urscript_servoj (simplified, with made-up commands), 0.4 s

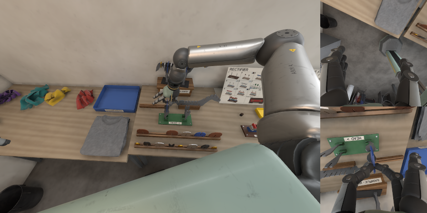R joints 101 43 -110 110 -67 -1 85, 528 -187 218, 13 9 -99, 31 94 13, 0, tips 0 -7 144, 23 88 141, 0 8 146, -23 88 141. L joints 14 135 -4 125 -72 42 -146, 340 446 460, 0 0 -100, 0 -100 0, 126, tips 0 76 145, 23 -74 147, 0 -74 147, -23 -74 147. Torso joints 886. Base. Head -16 53. Camera 125 -20 754, 57 -17 -80, -28 -96 0
right: servoj([1.7714, 0.7455, -1.9275, 1.9135, -1.1763, -0.0188, 1.4815])
right: rq_move(255)
right: set_thumb([0.000, -0.007, 0.144])
right: set_index([0.023, 0.088, 0.141])
right: set_middle([0.000, 0.008, 0.146])
right: set_ring([-0.023, 0.088, 0.141])
left: servoj([0.2506, 2.3549, -0.0758, 2.1777, -1.2534, 0.7393, -2.5449])
left: rq_move(0)
left: set_thumb([0.000, 0.076, 0.145])
left: set_index([0.023, -0.074, 0.147])
left: set_middle([0.000, -0.074, 0.147])
left: set_ring([-0.023, -0.074, 0.147])
set_torso([0.886])
set_base([0.000, 0.000, 0.0000])
set_head([-0.2814, 0.9307])

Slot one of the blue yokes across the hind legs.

right: servoj([1.7502, 0.7427, -1.9327, 1.9064, -1.1618, -0.0378, 1.4744])
right: set_thumb([0.000, 0.005, 0.138])
right: set_index([0.023, 0.088, 0.140])
right: set_middle([0.000, -0.013, 0.135])
right: set_ring([-0.023, 0.088, 0.140])
set_base([0.000, 0.000, 0.0002])
set_head([-0.2788, 0.9303])
